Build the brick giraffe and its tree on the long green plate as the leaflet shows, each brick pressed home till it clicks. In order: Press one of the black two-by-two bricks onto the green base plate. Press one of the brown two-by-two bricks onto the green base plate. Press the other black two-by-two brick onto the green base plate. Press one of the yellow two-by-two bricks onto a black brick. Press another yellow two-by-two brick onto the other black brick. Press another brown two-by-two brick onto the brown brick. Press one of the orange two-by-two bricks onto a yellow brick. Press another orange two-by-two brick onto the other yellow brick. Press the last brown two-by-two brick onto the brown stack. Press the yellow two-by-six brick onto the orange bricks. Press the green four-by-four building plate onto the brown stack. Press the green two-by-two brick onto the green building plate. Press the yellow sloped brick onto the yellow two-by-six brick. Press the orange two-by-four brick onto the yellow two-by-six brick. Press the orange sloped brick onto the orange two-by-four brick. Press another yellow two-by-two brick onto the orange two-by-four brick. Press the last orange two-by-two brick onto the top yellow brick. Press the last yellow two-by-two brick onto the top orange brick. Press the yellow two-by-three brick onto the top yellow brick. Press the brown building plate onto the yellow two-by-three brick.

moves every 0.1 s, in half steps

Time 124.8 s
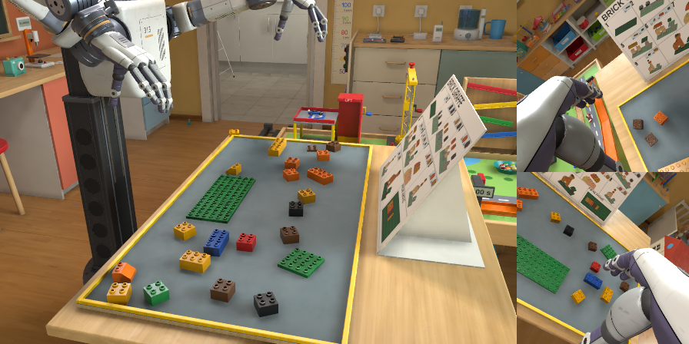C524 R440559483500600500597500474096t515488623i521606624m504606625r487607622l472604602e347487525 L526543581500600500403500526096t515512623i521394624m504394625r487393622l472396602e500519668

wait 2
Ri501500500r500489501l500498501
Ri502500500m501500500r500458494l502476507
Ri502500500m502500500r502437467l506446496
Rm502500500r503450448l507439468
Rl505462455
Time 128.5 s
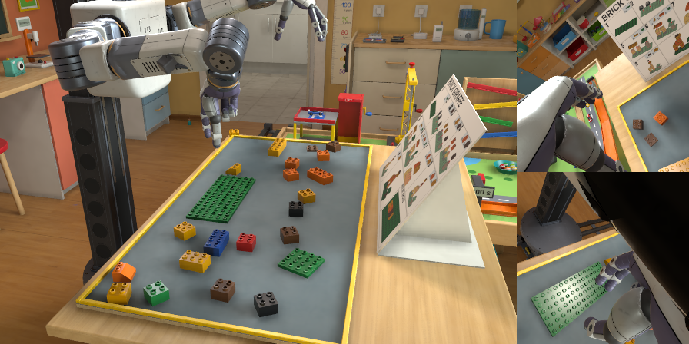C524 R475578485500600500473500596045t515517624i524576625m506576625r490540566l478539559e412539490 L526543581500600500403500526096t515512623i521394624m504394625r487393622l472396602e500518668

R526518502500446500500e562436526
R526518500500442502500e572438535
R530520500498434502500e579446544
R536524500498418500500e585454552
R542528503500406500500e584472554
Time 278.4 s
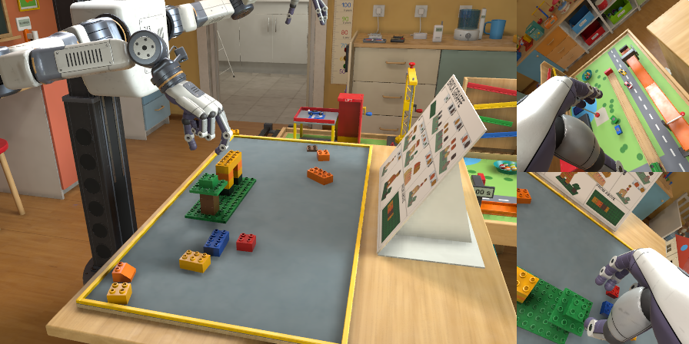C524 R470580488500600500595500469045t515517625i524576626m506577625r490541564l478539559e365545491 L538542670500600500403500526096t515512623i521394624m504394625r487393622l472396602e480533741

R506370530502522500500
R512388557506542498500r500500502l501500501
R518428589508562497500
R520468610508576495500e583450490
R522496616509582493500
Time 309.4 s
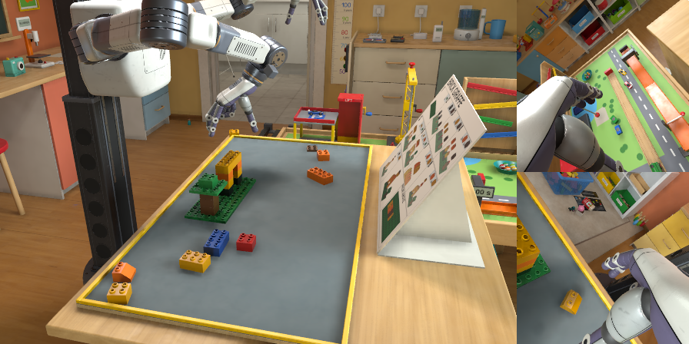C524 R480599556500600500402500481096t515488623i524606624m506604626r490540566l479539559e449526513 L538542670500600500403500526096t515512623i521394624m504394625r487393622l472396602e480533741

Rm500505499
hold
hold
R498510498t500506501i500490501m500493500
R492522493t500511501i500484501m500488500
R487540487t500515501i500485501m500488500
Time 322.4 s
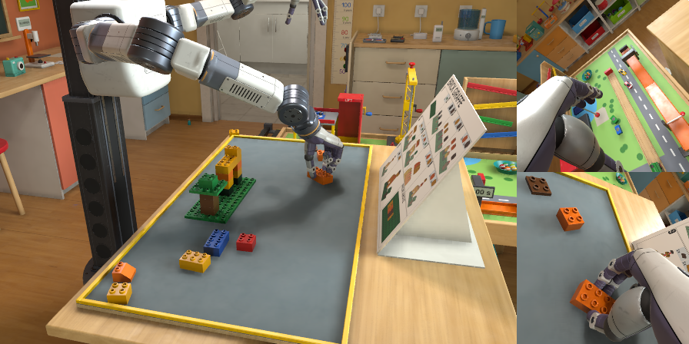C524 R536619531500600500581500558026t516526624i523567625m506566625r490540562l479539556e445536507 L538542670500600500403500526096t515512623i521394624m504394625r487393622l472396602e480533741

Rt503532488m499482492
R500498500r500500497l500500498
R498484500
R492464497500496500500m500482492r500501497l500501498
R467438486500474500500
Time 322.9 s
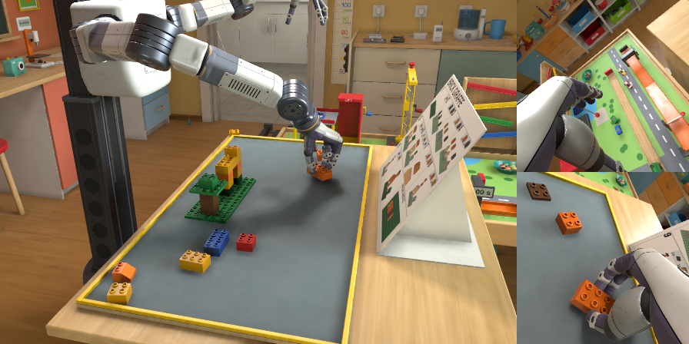C524 R535615531500600499580500560026t516526624i523567625m505566625r491541558l479540553e444534507 L538542670500600500403500526096t515512623i521394624m504394625r487393622l472396602e480533741

R438422476500446500500
R422426469502424500500t502532487r499501499l500501499
R418442468502410500500
R422456469502406502500
R426462471500404502500t502532488r500501499l500501499
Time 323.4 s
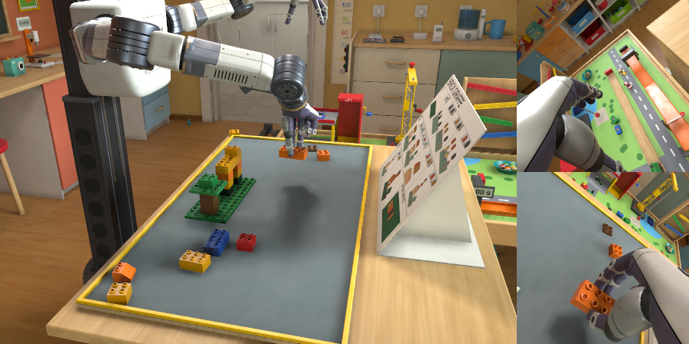C524 R517599524501600500524500597026t516526624i523567625m506566625r490542557l479541552e435534500 L538542670500600500403500526096t515512623i521394624m504394625r487393622l472396602e480533741

R428466473500404502500
R428468473500404502500
R426472471500404502500e509484509
R424474471500404502500
R420476468500404502500
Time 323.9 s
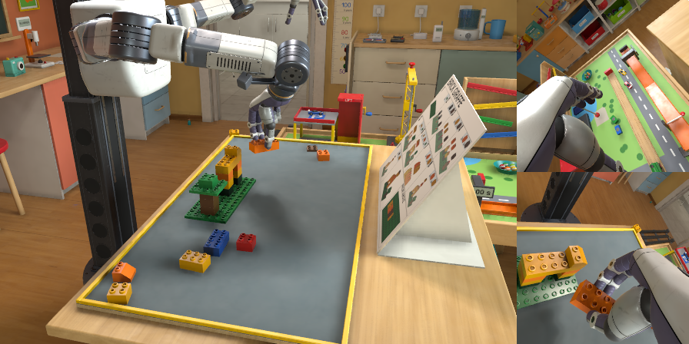C524 R498592517501600500446501584026t516526624i523567625m506566625r490542556l478542551e436531501 L538542670500600500403500526096t515512623i521394624m504394625r487393622l472396602e480533741

R416476468500404502500
R412484468500410502500
R414494474500418504500
R435518487500438504500
R464536503500460502500
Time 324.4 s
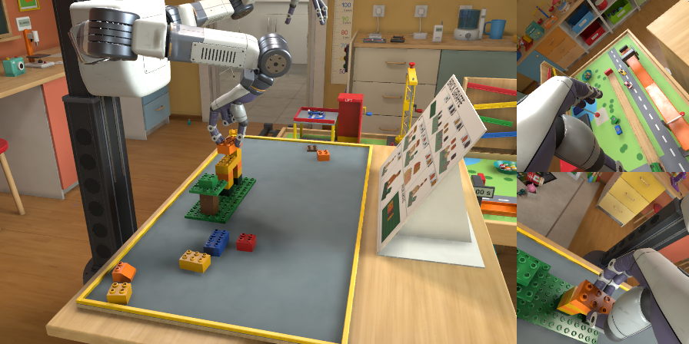C524 R480591511501600501406500533026t515526624i523567625m506566625r490542556l478542551e427529497 L538542670500600500403500526096t515512623i521394624m504394625r487393622l472396602e480533741

R485536509
R495522508500494502500e504498502
Re502496502
hold
hold
hold
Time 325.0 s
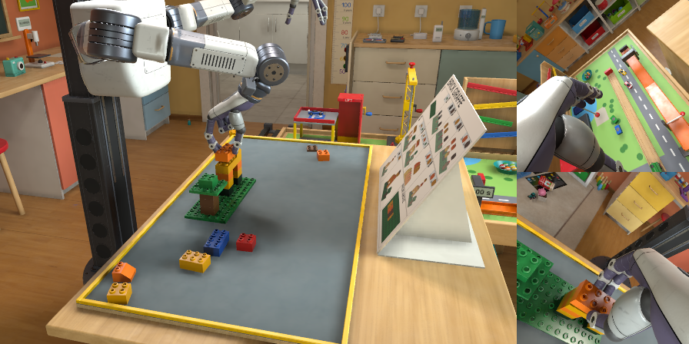C524 R479595513500600500404500529026t515526624i523567625m506566625r490542556l478542551e427530497 L538542670500600500403500526096t515512623i521394624m504394625r487393622l472396602e480533741

R498508504500494500500
R495512508500490500500t501532488m500481491r500501500
R495514508
R498512506500496500500
R498516502
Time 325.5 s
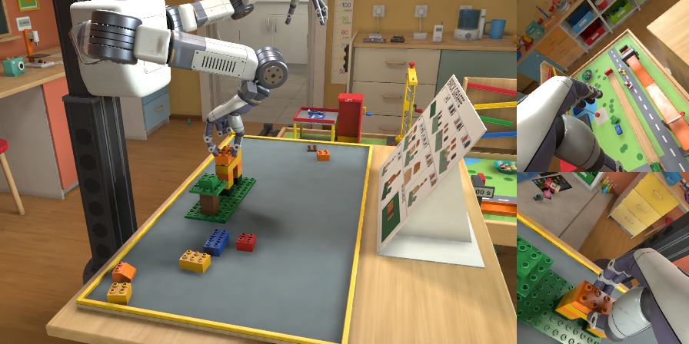C524 R478597514500600500403500524026t515525624i523566625m508566625r490543556l478542551e428530497 L538542670500600500403500526096t515512623i521394624m504394625r487393622l472396602e480533741

R500520500i498486496
R500530500500500500500
R500538500t504534487m498483493
hold
hold
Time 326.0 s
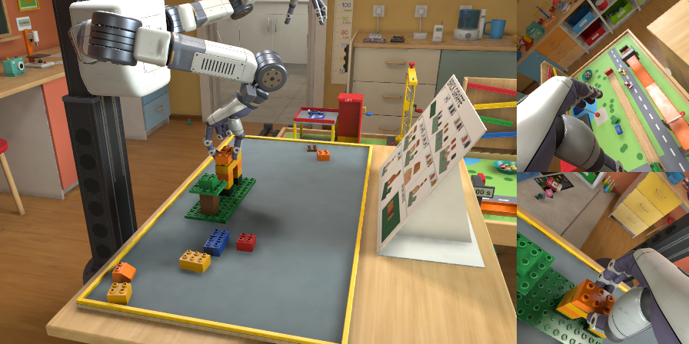C524 R478600514500600500403500524025t515525624i523565624m507565624r490543556l478542551e428531497 L537542670500600500403500526096t515512623i521394624m504394625r487393622l472396602e480533741

R500524498
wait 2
R500510500
R500498500
R500492500
R500488500
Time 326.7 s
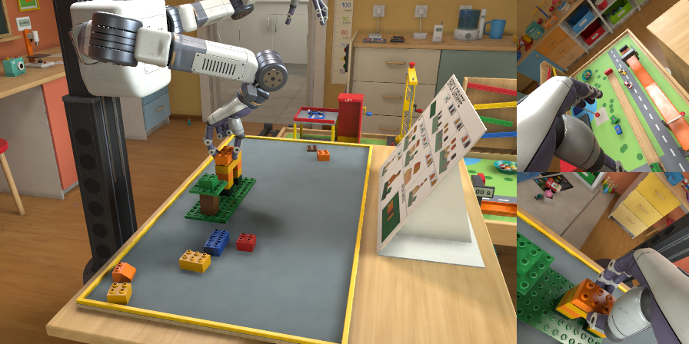C524 R478599514500600500403500524026t515525624i523566625m507565625r490543556l478542551e428531497 L538542670500600500403500526096t515512623i521394624m504394625r487393622l472396602e480533741

R500488500
R500492500
R504496494500506500500
R507496488500510500500
R505500490500508500500
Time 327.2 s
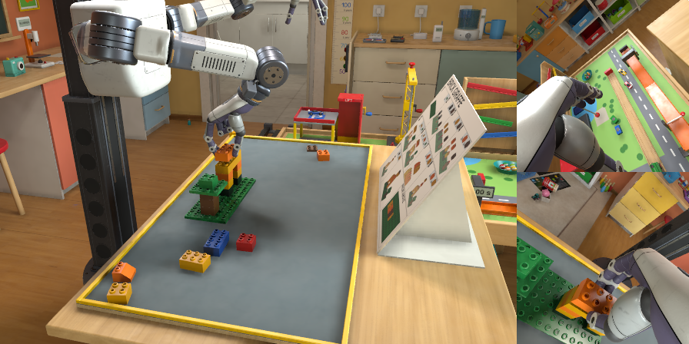C524 R478597513500600500404500527026t515525624i523566625m507565625r490543556l478542551e427531496 L538542670500600500403500526096t515512623i521394624m504394625r487393622l472396602e480533741

R502500496500504500500
hold
hold
R500502500
hold
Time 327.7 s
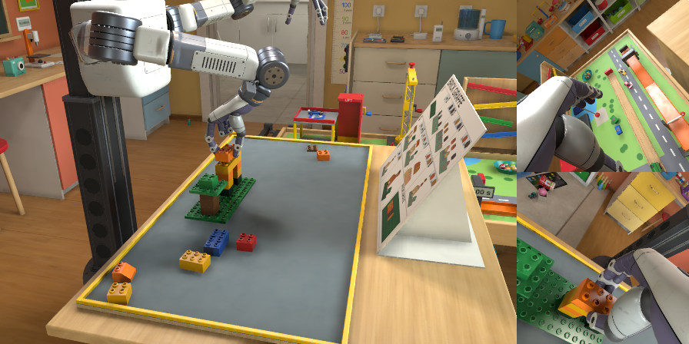C524 R479597513500600500404500529026t515525624i523566625m507565625r490543556l478542551e428531497 L538542670500600500403500526096t515512623i521394624m504394625r487393622l472396602e480533741

hold
R498506504502496500500t502533488i499485495
R495512508502494498500
R495514510
R497512508
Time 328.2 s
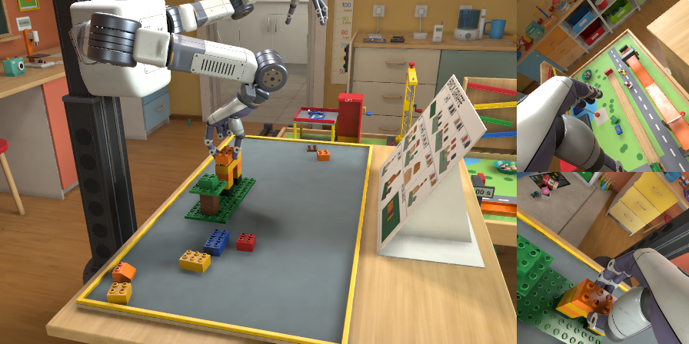C524 R478599514501600501403500526026t514525624i524566625m507566625r490543556l478542551e427531496 L538542670500600500403500526096t515512623i521394624m504394625r487393622l472396602e480533741

R498514504
R500522500
R500528500
R500534500
R500532500502498502500t503534487i498487496
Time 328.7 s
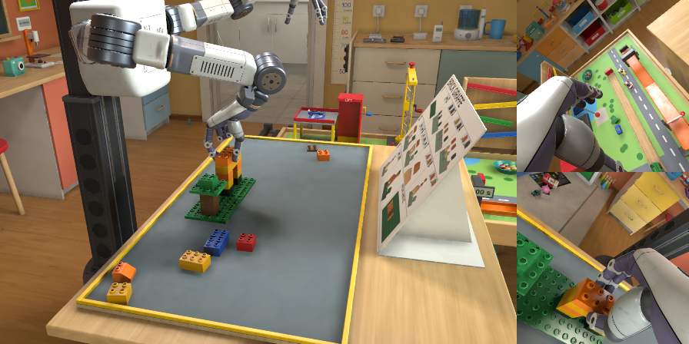C524 R478601514501600501403501526025t515524624i524565624m507564624r490543556l478542551e427532496 L537542670500600500403500526096t515512623i521394624m504394625r487393622l472396602e480533741

hold
hold
hold
R500516500t501518495i499493498m499492497
R500508500t500499500i500499500m500499500e502494502
R500504500t500498500i500502500m500502500
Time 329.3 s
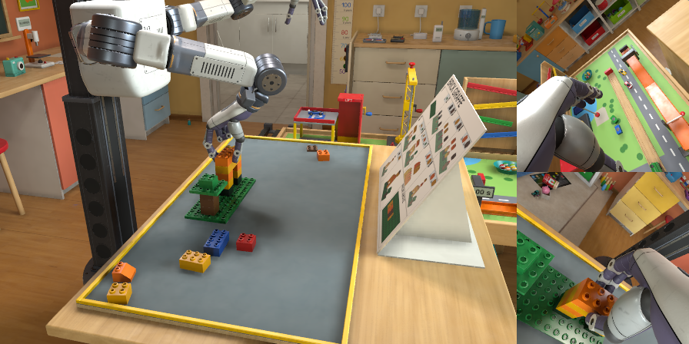C524 R478601514501600501403500525028t516522624i523566625m507565624r490543556l478542551e428532496 L538542670500600500403500526096t515512623i521394624m504394625r487393622l472396602e480533741

R500500500t500497500i500504500m500504500
R500496500t500493499i500510500m500509500r500499502l500499501
R500492500t500493500i500510501m500510501r500500504l501497503
R500480500t500497500i500506500m500507501r500499504l501498505
R500462498500498500500i500501501r500497504
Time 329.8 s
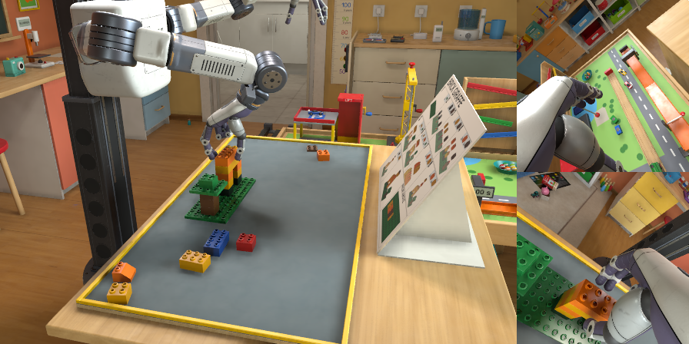C524 R478600514500600502403500525046t515515624i523576625m507576625r490542560l479539554e427531496 L538542670500600500403500526096t515512623i521394624m504394625r487393622l472396602e480533741

R495426488500484500500r500498504l500500502
R486398473500466500500r500499505l500500502e478448500
R468410438498450500500e462426501
R450444404498440500500t500501500i500501499l500500502e444432496
R440480380498434502500l500500502e425464485
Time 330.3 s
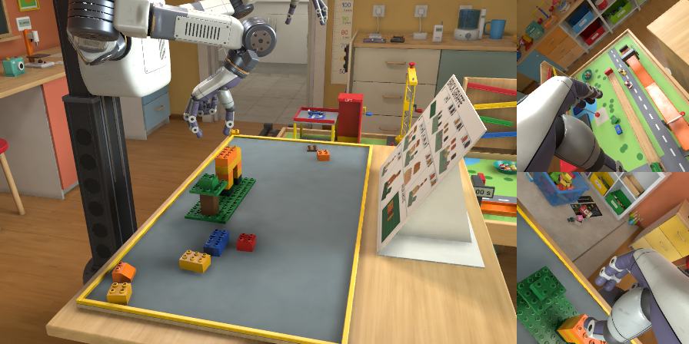C524 R471580500501600501401501489044t515517624i523576625m507576625r490540566l478539558e420518496 L538542670500600500403500526096t515512623i521394624m504394625r487393622l472396602e480533741

R437502373500428502500i500501500e414500474
R437516373498424502500l500500502e404526469
R438522375498420500500
R440534378498420500500e384574472
R440546382498420500500e375600479
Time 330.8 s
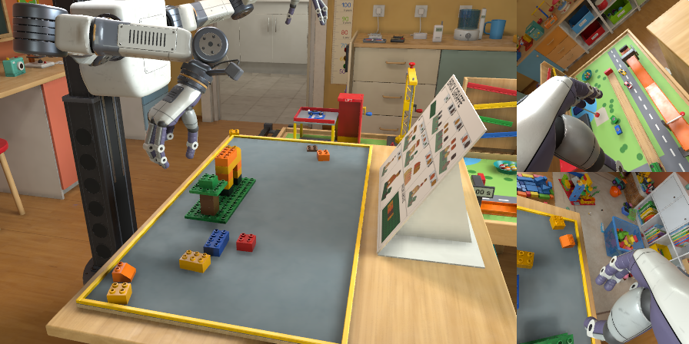C524 R456585470500600502428501430044t516517624i523577626m507576625r490540566l478539560e395525489 L538542670500600500403500526096t515512623i521394624m504394625r487393622l472396602e480533741

R440560382498422500500e376610489
R442564384496424500500e381598506
R442568384496428498500e391580514
R443566390496434498500e406558522
R445564396498444500500e426540523
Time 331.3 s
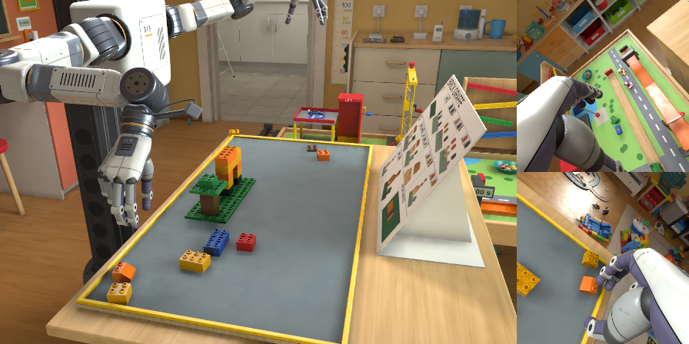C524 R443599444500600501477501403044t516517624i523577626m507576625r490540566l478539560e368547491 L538542670500600500403500526096t515512623i521394624m504394625r487393622l472396602e480533741

R452558408498456500500e449526518
R468544436498472498500
R482528465
R493512487
R498504496
